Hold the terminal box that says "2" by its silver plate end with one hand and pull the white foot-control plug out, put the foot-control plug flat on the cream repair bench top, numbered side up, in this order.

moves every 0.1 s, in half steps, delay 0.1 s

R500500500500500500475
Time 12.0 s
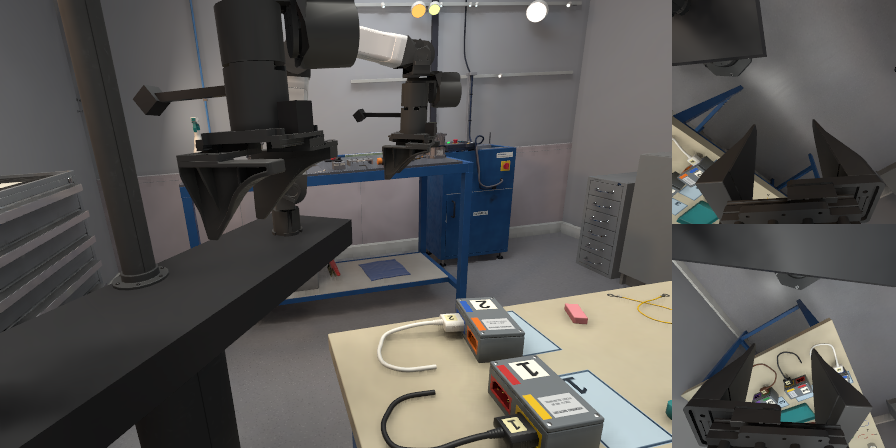C517 R473528346501600500544500590075 L533538469500600501544499590075

R509506505499496496500 L503504482500506500500
R524518511499490489500 L507508456498514499500
R542532519499484481500 L513514424498522499500
R554544527499478477500 L514518398498530499500
R564552530497476474500 L518522378496534499500
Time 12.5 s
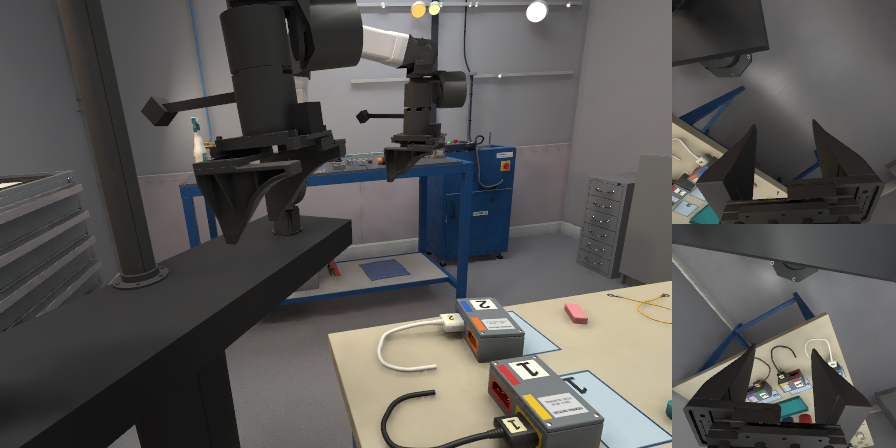C517 R479531349511599501537495593058 L535539459502600500554499584075

R567556529496474474500 L522528373496536501500
R567558527496474474500 L523528371496536501500
R565562526496474474500 L526520372496538501500
R563562527496474474500 L527514370496538499500
R560562529496472474500 L527516370497536497500
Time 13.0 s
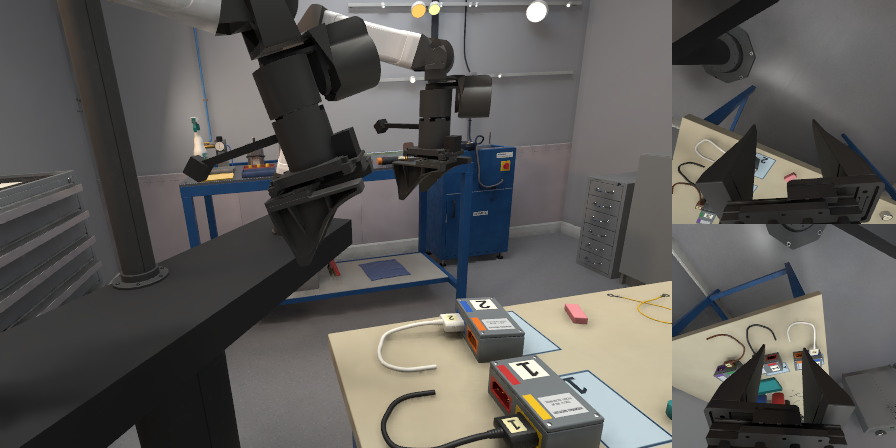C517 R494542355532595503518491598050 L540544432501600497575501566075

R560562531496472472500 L524520367497536497500
R558560528496474472500 L522522365496538499500
R556560528496474472500 L522524367496538499500
R556562530496474474500 L521528368496538499500
R558564530496474474500 L521530370496538501500
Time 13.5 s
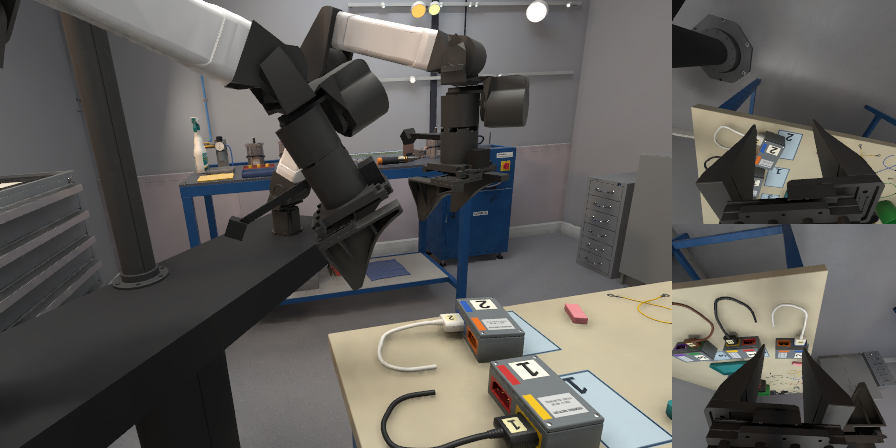C517 R507552361551585510497490599050 L545549405503600495590500544075

R560566529496474474500 L521530368496538501500
R563564527496474472500 L519532368496538501500
R563564527496474472500 L516538373498540501500
R558564528496474474500 L515544381498538501500
R553564526497474476500 L514552391499538502500
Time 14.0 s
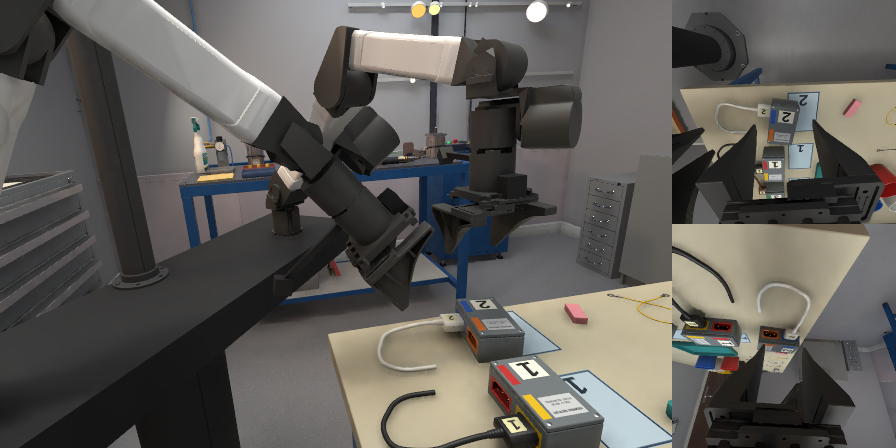C517 R521563367566572519478495597050 L550555377502599490598499518075

R544560522496478480500 L510556411499532502500
R532550520497482482500 L505558437501526502500
R521540513497488489500 L496550463503518503500
L495532482
hold
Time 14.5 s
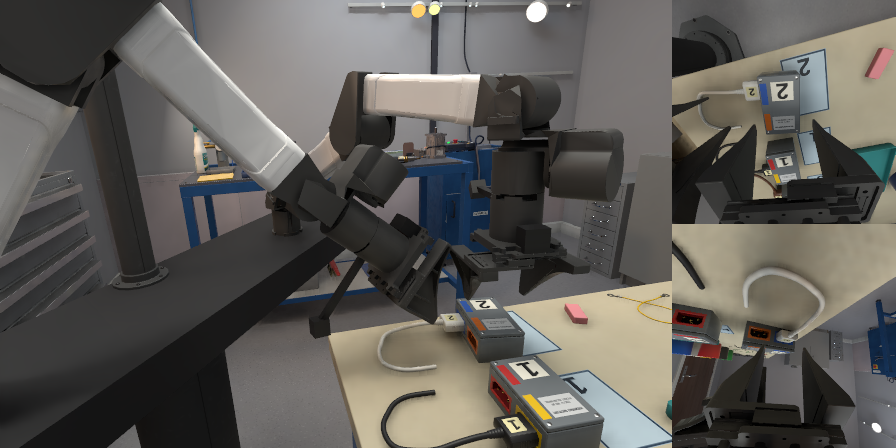C517 R529570371573563526467500594050 L552565365501599490600499502075

hold
R495516496 L497502491498504501500
R494514479499500502500 L494506479487506502500
R490514464499504502500 L492506466476510503500
R491510462 L490502470479508502500
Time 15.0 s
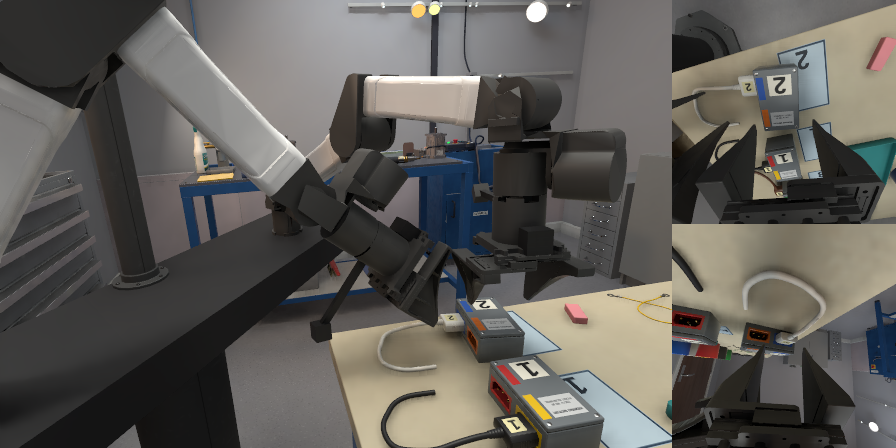C517 R529572369573564525467500595050 L552566362499599484600501500075

R496500474
hold
hold
L499510489496504499497
L498538485499504498500
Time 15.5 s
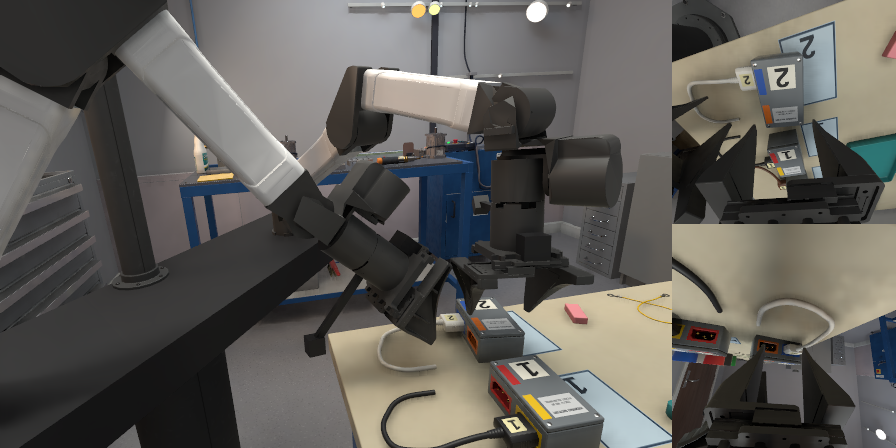C517 R528574365572566523469500595050 L551568360499598480600501498072

L499560483501504498500
L498578485
L496586493506502502500
L494582500
L493560504
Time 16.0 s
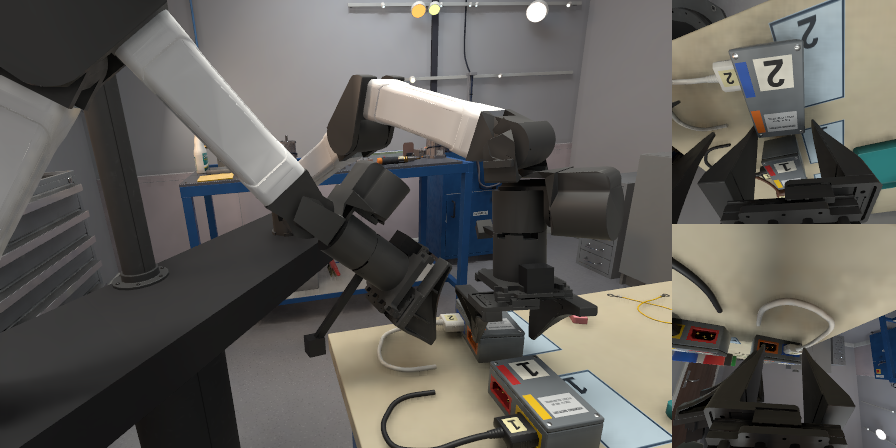C517 R528574365572566523469500595050 L552579357500598479600499497072

hold
hold
L496516501502500501460
L496516501502500501460
L495516503504500501460
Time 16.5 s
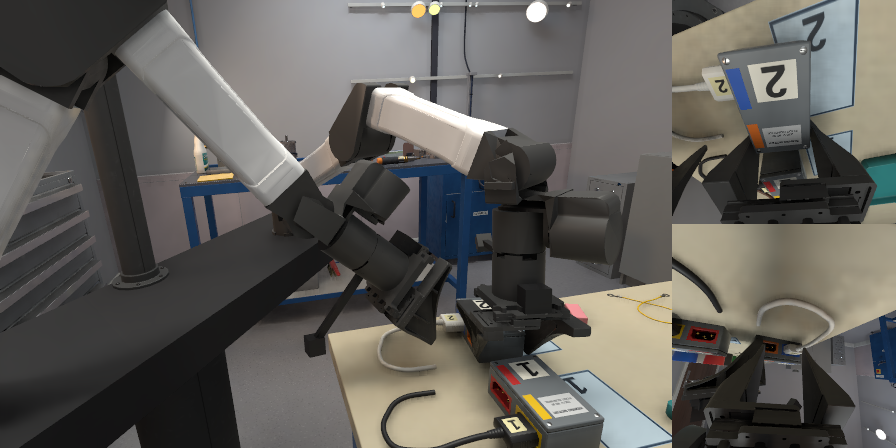C517 R528574365572566523469500595050 L552581357499598480600500497059

L495516503504502501490
L495514503504498501490
L496514501503486503490
L495514503503472503500
L495514503503460505500
L497514503503456505500
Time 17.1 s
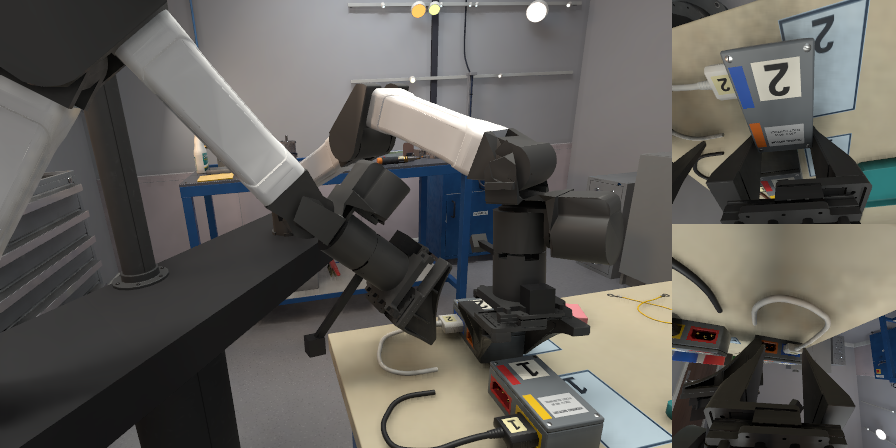C517 R528574365572566523469500595050 L551581357501598480599501510060

L498512501503454505500
L498512499503456505500
L500512500503468505500
hold
hold
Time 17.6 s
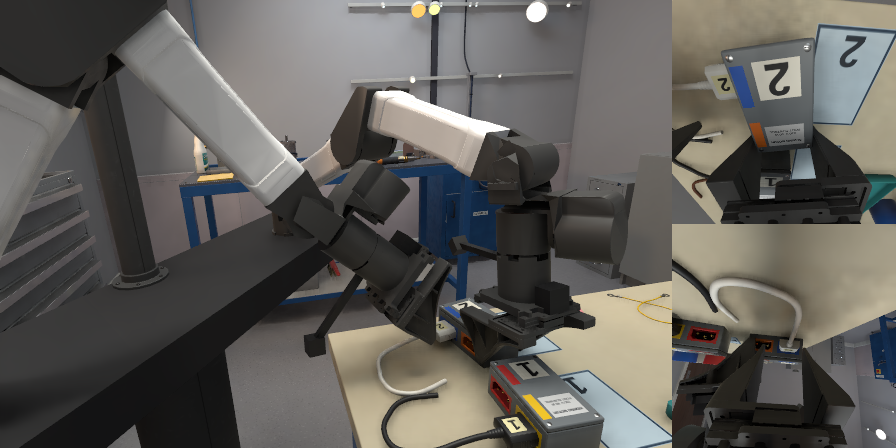C517 R528574365572566523469500595050 L551581357504598481594503534060

hold
R515486507504496495500 L500512506501496502510
R525488514506494495500 L500512508
R536492519506492495500 L495510517505496504500
R540498519506494495500 L489506528507496504500
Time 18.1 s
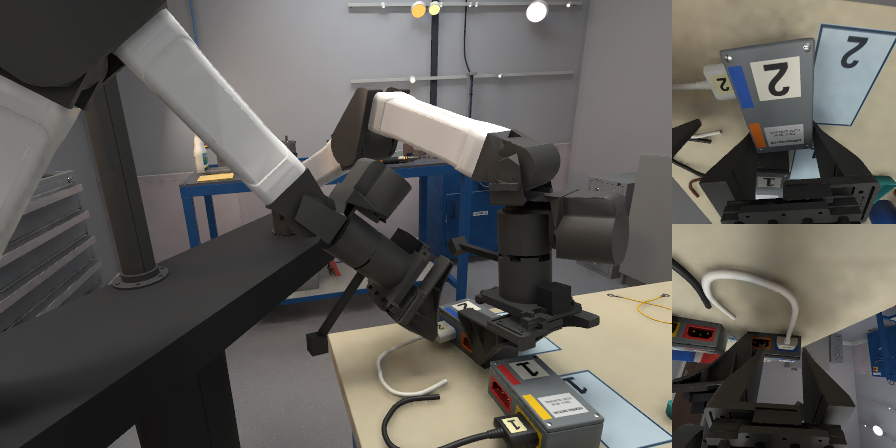C517 R530573367572564527466499594050 L551582357503598482594503535070

R532510512502496499500 L491502524
R522516504
R514514502
L500494513504498501500
L500494513504498501460
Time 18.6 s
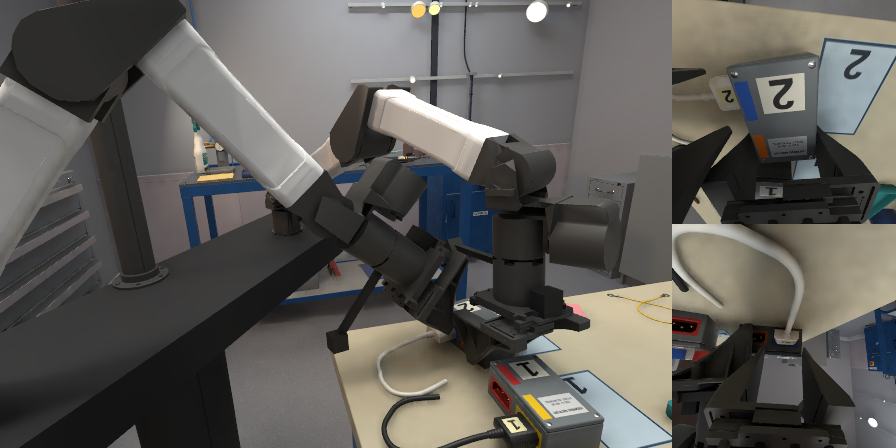C517 R534573369572563529465498594050 L550583359502599483594504535069

L500494513504498501460
L501494509502498501460
L501494509502498501490
L501494509502498501490
L501494509502498501490
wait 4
R511522505 L496508513503498503500
R515536511499498502494 L493520517506498506500
R514536510 L487530521508498509500
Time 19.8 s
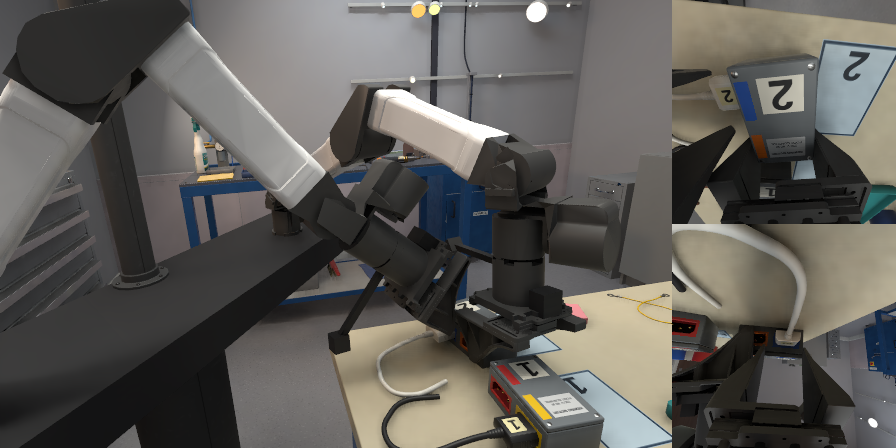C517 R535576370572563529465497594044 L550583359502599484594504535059

R509522505500498500460 L484540524510498509500
R507508504501500498460 L484542524
R508504502499500498490
R509504499499500498490
R502508499498500501490 L487546529512498508500
R469524486493500515500 L513576548518502501500
R428540470486500531500 L544608570524506491500
R379550451482500547500 L595622585530512471500
R337556432476500559500 L642630597532516455500
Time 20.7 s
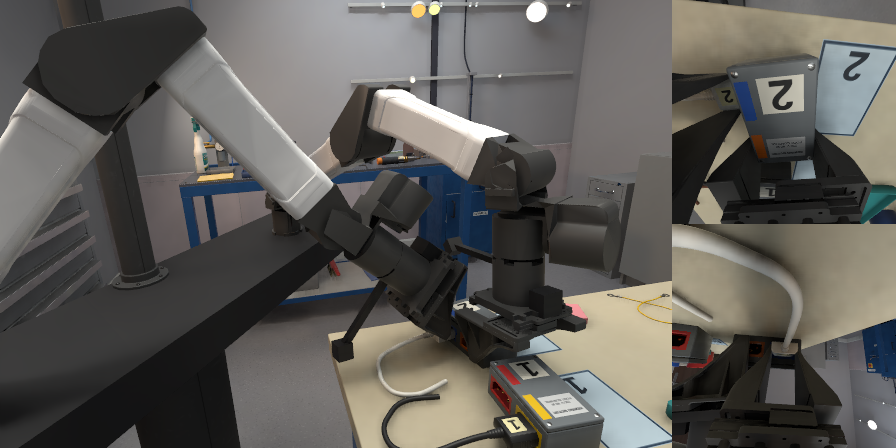C517 R535578370571565529464497593031 L550584360503599484594503535060

R332558432475500561500 L651632600534518452500
R350552438476500558500 L651624600531516453500
R385528452480498544500 L624586581523508465500
R417504464485498529500 L588546556515500479500
R442496476491498516500 L562518536508496486500
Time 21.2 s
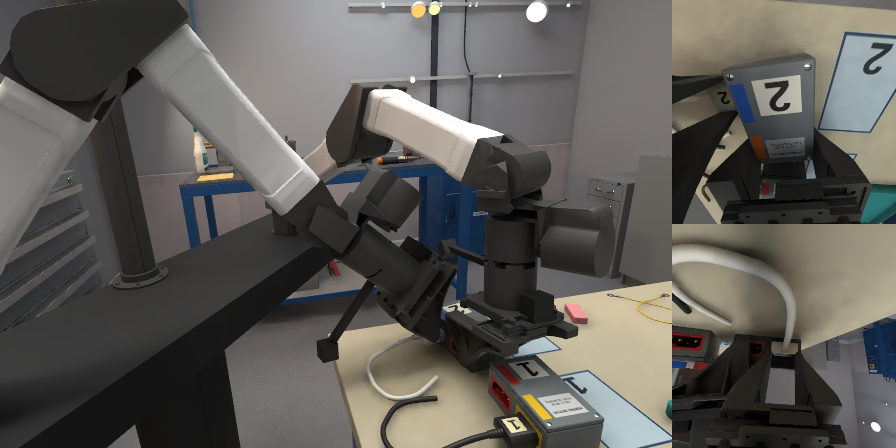C517 R529576368569567529465496593031 L545583358497599483594508534060

R468498482492498506500 L550498521503496489500
R474518488 L555496519503496484500
R473534486491500510500 L555498519
R469548484 L555500519505500483500
R467560484490500514500
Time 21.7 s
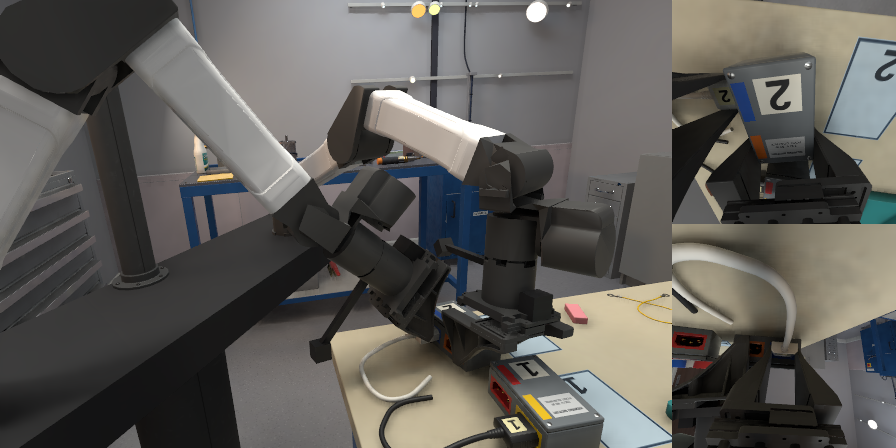C517 R528576368570565530464496593031 L544583357494598482593512536060

R465562483489500515500
hold
hold
hold
R500542500490500512500 L558500524
R537528515494500506500 L567500529
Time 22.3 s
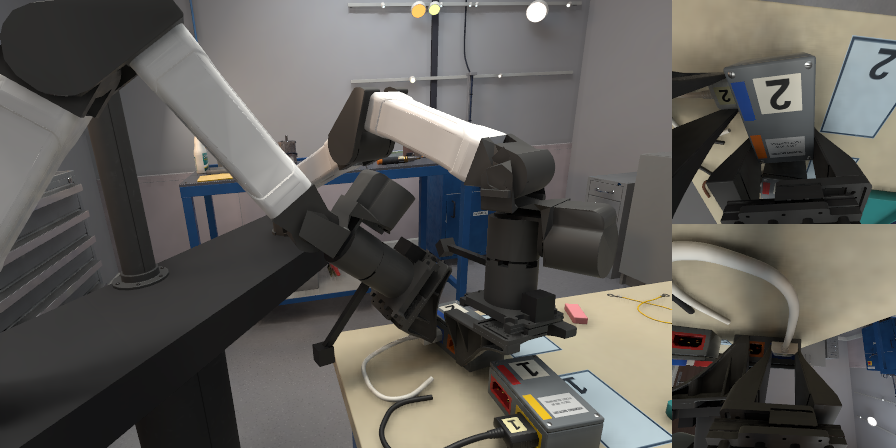C517 R530577369572563530465496593031 L545583357496598483593510536059

R556518523495500503500 L563500532
R542514519 L545510530505500491500
R485528495491500516500 L531558543516504490500
R421546470486500533500 L545606564526508483500
R355560441479500556500 L643604600537510446500
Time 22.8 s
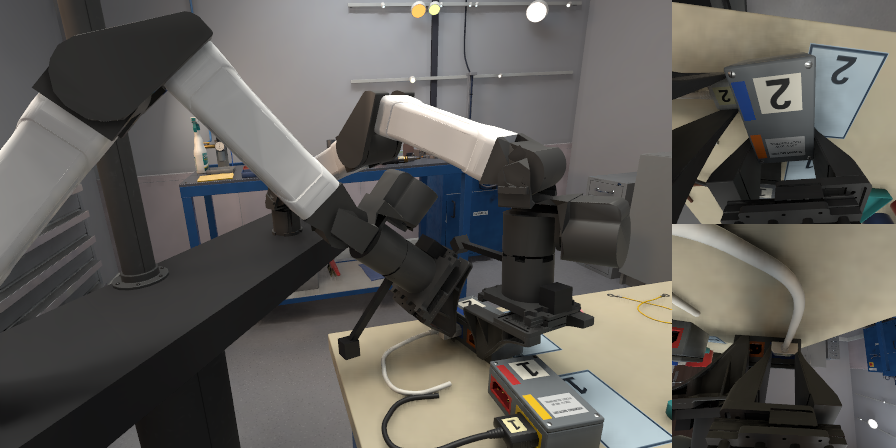C517 R537578372571564530464497593031 L553584361503599485593503536059

R300568416471500575500 L741590636545512415500
R295568419470498577500 L760584642547512408500
R519494508502500494500 L484502497498498506500
hold
L416510472495500530500
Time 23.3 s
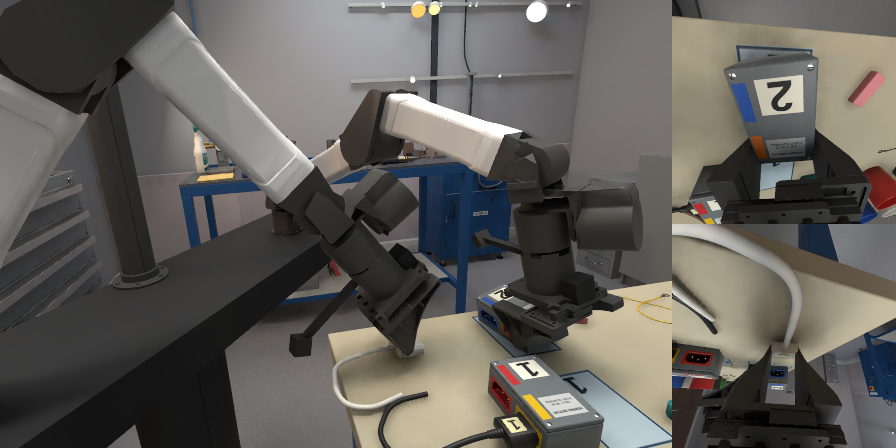C517 R527580368564573527465497593031 L569582366523597489593482532059

L414510472
hold
R510496501
hold
R506500502 L489506501501506502500
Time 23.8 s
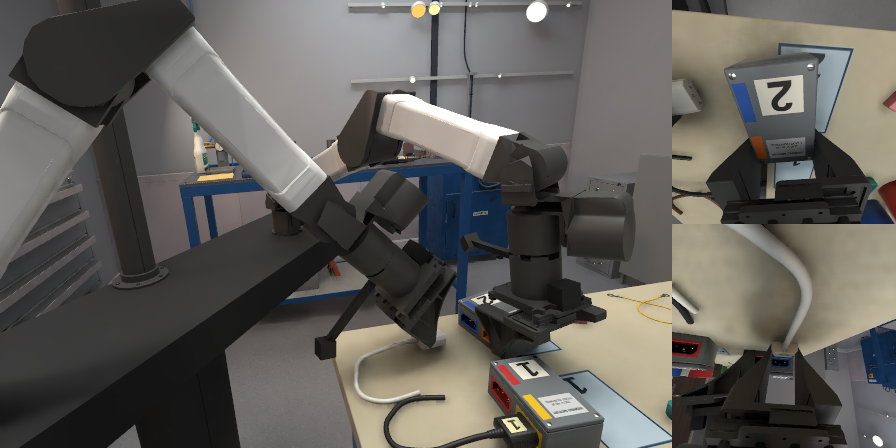C517 R529579369565571527465497593031 L559583362510598485594496532059

R502504501 L478504497502516507500
R498510499 L462504495503528511500
R494518494 L447504494504538516500
R490524491501500498500 L445504494504542516500
R488526492 L446506498504540516500
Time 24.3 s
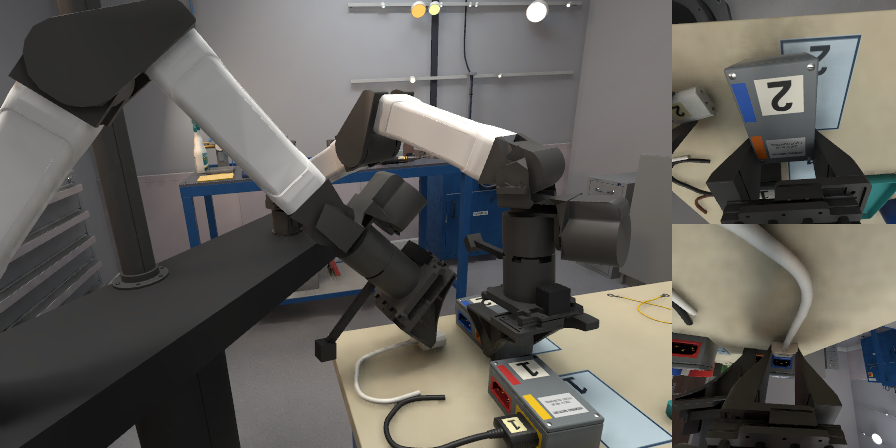C517 R529580368566570527465497593031 L554583360502599484599501514059

R489522495 L448508499504534516500
L454510501504526514500
L456510499
L458510500502512513500
R490518493
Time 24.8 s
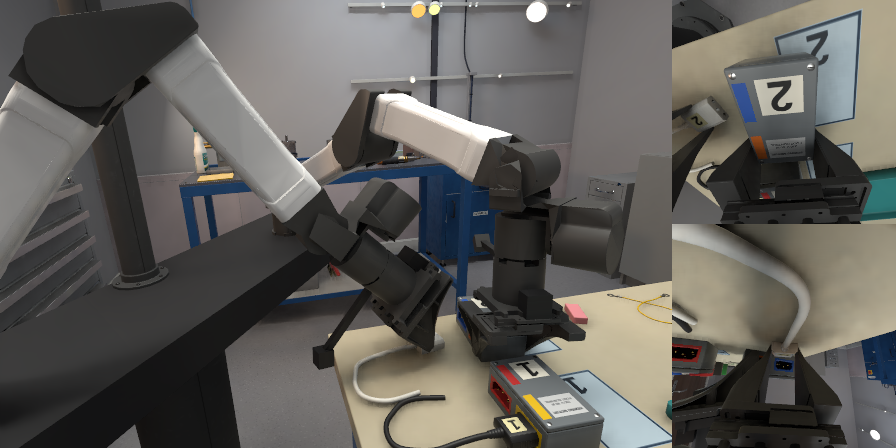C517 R529581368568568528465497593031 L551583360497599484600503499059

hold
hold
R490518493497500503519 L464510502503504511515
hold
hold
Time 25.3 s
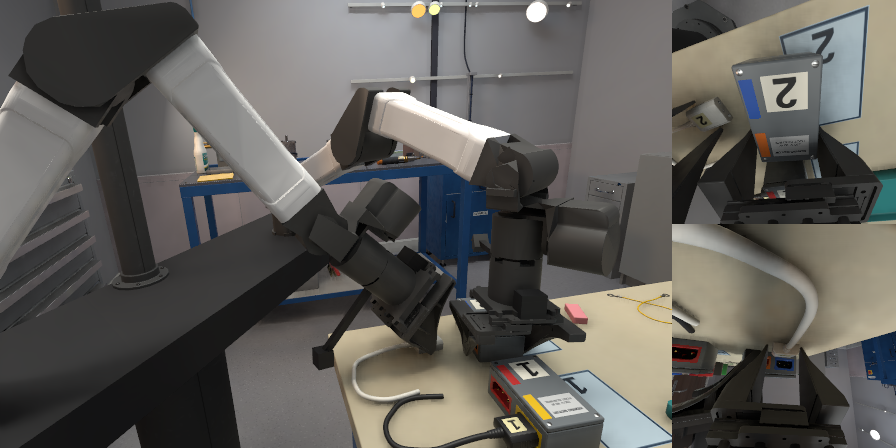C517 R528582368567568528465497593050 L549583360496599485600504498075

hold
R493496496 L478492504
R493454496498500501500 L481450507
R488412490498500499500 L486408512
R483376487501500496500 L495374515
R477368485 L504362516
